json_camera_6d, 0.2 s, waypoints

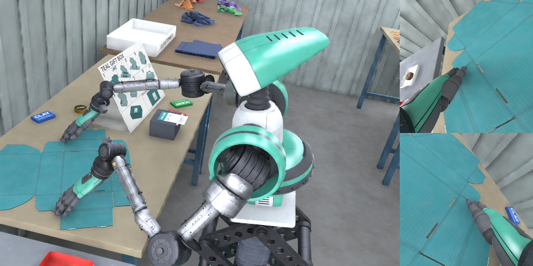R -436 27 1597, 8 84 54, -97 18 -15, 29, tips 56 104 74, 27 144 97, 4 153 102, -18 145 98, -40 123 85. L -344 228 1273, 8 84 54, 97 -19 15, 30, tips 55 -104 74, 27 -143 96, 5 -153 102, -18 -145 97, -39 -120 89. Base. Camera 1683, 12 -86 -50
{"right": {"position": [-0.436, 0.027, 1.597], "rotation": [0.221, 0.515, -0.828, -0.972, 0.185, -0.145], "gripper": 0.029, "thumb": [0.056, 0.104, 0.074], "index": [0.027, 0.144, 0.097], "middle": [0.004, 0.153, 0.102], "ring": [-0.018, 0.145, 0.098], "little": [-0.040, 0.123, 0.085]}, "left": {"position": [-0.344, 0.228, 1.273], "rotation": [-0.230, -0.514, 0.827, 0.970, -0.189, 0.152], "gripper": 0.030, "thumb": [0.055, -0.104, 0.074], "index": [0.027, -0.143, 0.096], "middle": [0.005, -0.153, 0.102], "ring": [-0.018, -0.145, 0.097], "little": [-0.039, -0.120, 0.089]}, "base": [0.000, 0.000, 0.000]}

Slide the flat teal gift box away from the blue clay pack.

{"right": {"position": [-0.436, 0.029, 1.597], "rotation": [0.228, 0.514, -0.827, -0.969, 0.198, -0.145], "gripper": 0.027, "thumb": [0.056, 0.105, 0.074], "index": [0.027, 0.143, 0.098], "middle": [0.008, 0.149, 0.107], "ring": [-0.018, 0.144, 0.098], "little": [-0.040, 0.123, 0.085]}, "left": {"position": [-0.343, 0.232, 1.275], "rotation": [-0.229, -0.512, 0.828, 0.968, -0.210, 0.138], "gripper": 0.015, "thumb": [0.056, -0.104, 0.074], "index": [0.027, -0.143, 0.096], "middle": [0.004, -0.144, 0.110], "ring": [-0.018, -0.144, 0.098], "little": [-0.039, -0.120, 0.089]}, "base": [-0.009, -0.001, 0.000]}
